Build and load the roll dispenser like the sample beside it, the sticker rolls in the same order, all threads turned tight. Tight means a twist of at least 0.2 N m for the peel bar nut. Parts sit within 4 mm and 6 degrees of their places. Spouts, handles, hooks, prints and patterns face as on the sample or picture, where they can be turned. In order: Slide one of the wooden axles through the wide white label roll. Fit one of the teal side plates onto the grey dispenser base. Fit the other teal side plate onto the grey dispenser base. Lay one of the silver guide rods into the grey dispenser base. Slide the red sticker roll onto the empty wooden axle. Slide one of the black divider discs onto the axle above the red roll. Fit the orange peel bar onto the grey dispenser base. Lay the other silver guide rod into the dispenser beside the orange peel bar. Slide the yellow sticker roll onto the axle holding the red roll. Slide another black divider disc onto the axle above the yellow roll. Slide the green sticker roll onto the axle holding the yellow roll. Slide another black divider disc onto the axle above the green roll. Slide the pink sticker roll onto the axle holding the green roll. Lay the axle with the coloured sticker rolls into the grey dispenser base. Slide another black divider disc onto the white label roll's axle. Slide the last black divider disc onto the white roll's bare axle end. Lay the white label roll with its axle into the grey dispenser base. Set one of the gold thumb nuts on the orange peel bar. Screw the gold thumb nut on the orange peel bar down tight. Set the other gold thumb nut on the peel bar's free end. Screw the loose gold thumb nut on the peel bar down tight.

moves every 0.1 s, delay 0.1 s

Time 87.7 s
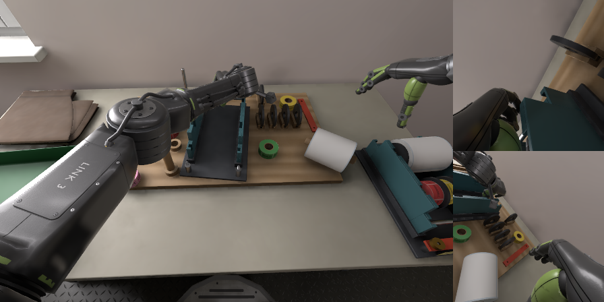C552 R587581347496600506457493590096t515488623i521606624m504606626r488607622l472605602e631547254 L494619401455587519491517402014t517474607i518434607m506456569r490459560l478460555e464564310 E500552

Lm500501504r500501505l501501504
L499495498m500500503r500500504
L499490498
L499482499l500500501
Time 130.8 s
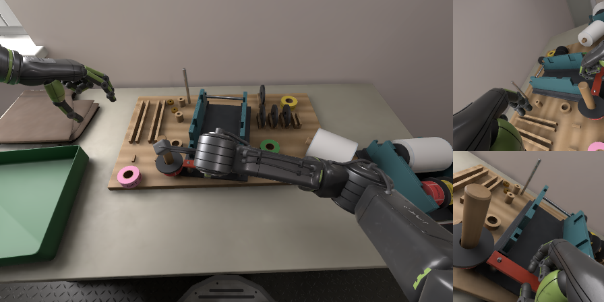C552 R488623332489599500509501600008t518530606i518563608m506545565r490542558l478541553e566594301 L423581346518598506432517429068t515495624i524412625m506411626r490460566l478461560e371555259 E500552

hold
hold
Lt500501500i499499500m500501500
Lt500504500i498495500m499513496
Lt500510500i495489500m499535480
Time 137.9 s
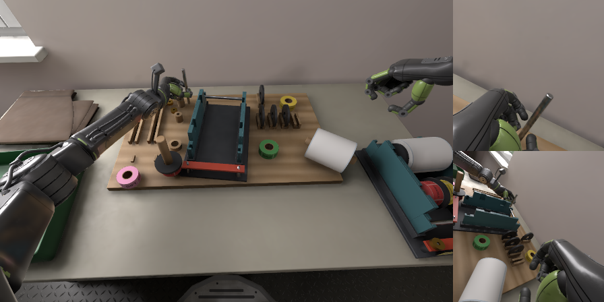C552 R587581347481598506431483570017t517524607i517569607m506544574r490540566l479539559e629564260 L465616412574547547554500416011t518472606i518434608m506456574r490460566l479461560e414587298 E500552

Li500505500
Li500505500
Lt500499500i501505500
Lt500497500i501505500
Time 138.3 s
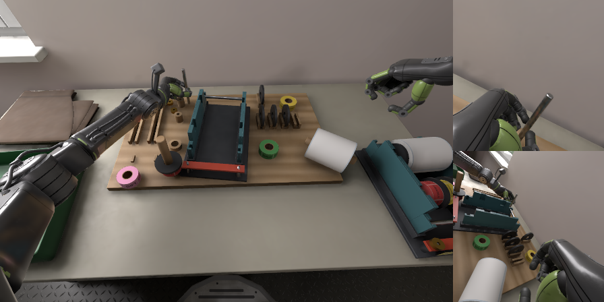C552 R587581347481598506431483570017t517524607i517569607m506544574r490540566l479539559e629564260 L465616412574548547554500416004t518467606i518441608m506457574r490460566l479461560e414587298 E500552

Lt500496500i501505500
Lt500501500i500501500
Lt500498498i500502498m500500499r500500499l500499499
Lt501495496i501505496m500500497r500500497l501500497
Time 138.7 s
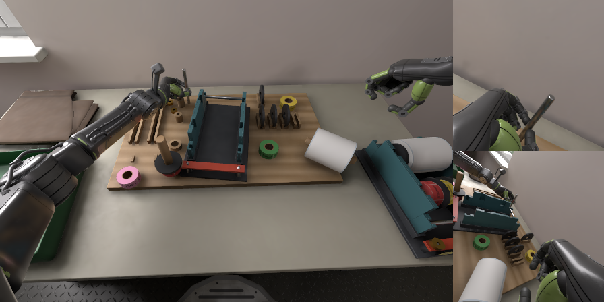C552 R587581347481598506431483570017t517524607i517569607m506544574r490540566l479539559e629564260 L465616412574547547554500416001t518467607i519444609m506457574r490460566l478461560e414587298 E500552

Lt501492496i501507496
Lt501494497m500500497r500500497l501499497
Lt501493498i501507497m500500497r500500497l501499497
Lm500500497r500500497
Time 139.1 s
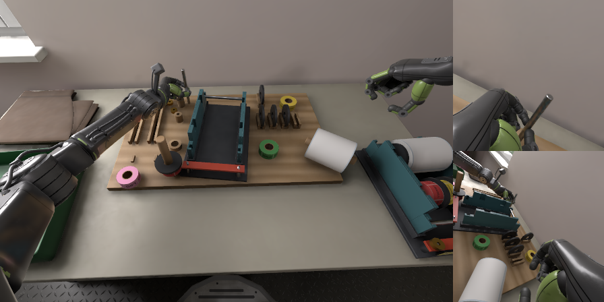C552 R587581347481598506431483570017t517524607i517569607m506544574r490540566l479539559e629564260 L465617412574548547554500416000t518465605i519445607m506456571r490460563l479460556e414587298 E500552

Lt501493497m500500497r500500497l500500498
Lm500500497r500500497l500500498
hold
L499497499m500500497r500499498l500499498
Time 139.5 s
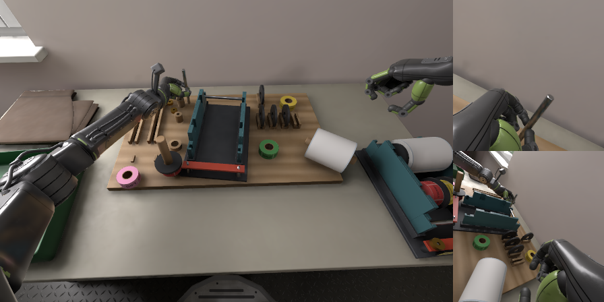C552 R587581347481598506431483570017t517524607i517569607m506544574r490540566l479539559e629564260 L465616412574547547554500416000t518465606i519445608m506456567r490460559l479460553e414587298 E500552

L499491499
L499484499e494490503
L499479499m500499498r499499499l500499499e493488503
L499477497500501501500
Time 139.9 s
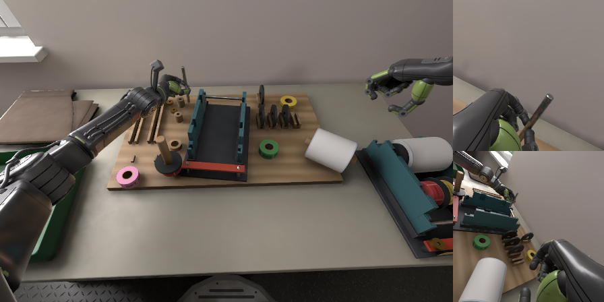C552 R587581347481598506431483570017t517524607i517569607m506544574r490540566l479539559e629564260 L465612412574547548554500416000t518465606i519445608m506456564r490459557l479459552e412583298 E500552

L502473490499503504500
L504471482497504507500i502507496r500499499
L507468472495506511500
L509468464494508514500
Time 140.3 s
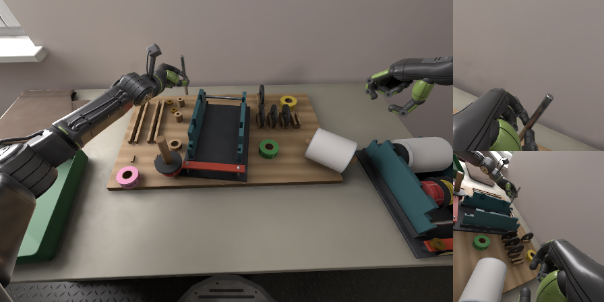C552 R587581347481598506431483570017t517524607i517569607m506544574r490540566l479539559e629564260 L466601406572554543550501414000t518465606i520445608m506455563r490458556l478458551e405576297 E500552

L509469461493510515500e481470498
L510470460493510515500e486468500
L510469461493509516500
L511468461493509516500
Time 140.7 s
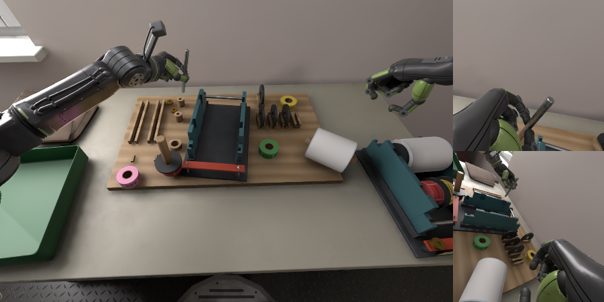C552 R587581347481598506431483570017t517524607i517569607m506544574r490540566l479539559e629564260 L471589390562573528538503408000t518465606i521445608m506455563r490458556l478458551e398564297 E500552

L511469461493510516500
L511469462493510515500
L511473464493509515500
Re500500500 L511480466493509516500e510473507
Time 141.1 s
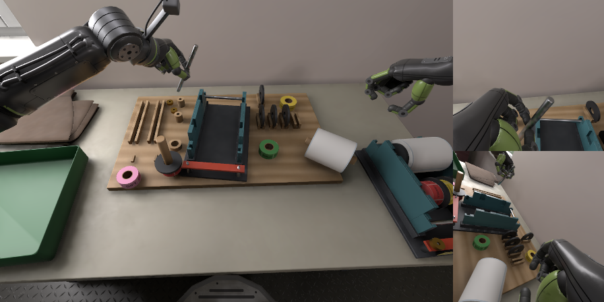C552 R587581347481598506431483570017t517524607i517569607m506544574r490540566l479539559e629564260 L475577373546588513526500403000t518465606i521445608m506455563r490458556l478458551e399553299 E500552

L511490470493509516500
L511498474493509516500
L511507477493509515500
L511514480493509515500
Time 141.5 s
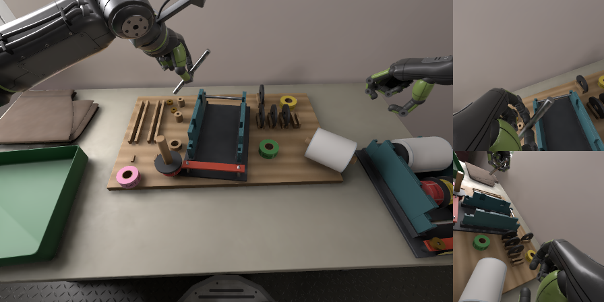C552 R587581347481598506431483570017t517524607i517569607m506544574r490540566l479539559e629563260 L479574362528596500515496401000t518465606i521445608m506455563r490458556l478458551e403546301 E500552

L510521483493509515500
L510526485493509516500
L510530486493509516500
L510531487493509515500
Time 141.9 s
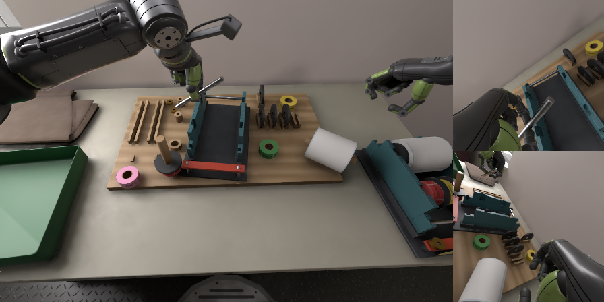C552 R587581347481598506431483570017t517524607i517569607m506544574r490540566l479539559e629563260 L483583353504599487503487401000t518465606i521445608m506455563r490458556l478458551e411545306 E500552

L510532487494508515500t502493497i500508495r500499499e526502510
L510532486494508515500
L511532486494509515500
L510533486494509515500
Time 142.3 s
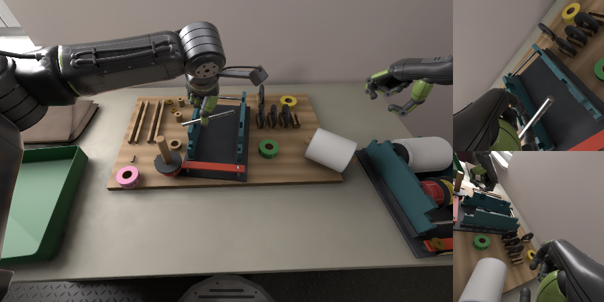C552 R587581347481598506431483570017t517524607i517569607m506544574r490540566l479539559e629563260 L487599347476594477494475403000t518465606i520445608m506455563r490457556l478458551e425547311 E500552

L509529488494508513500
L507523490495506511500
L503512494498503506500
hold
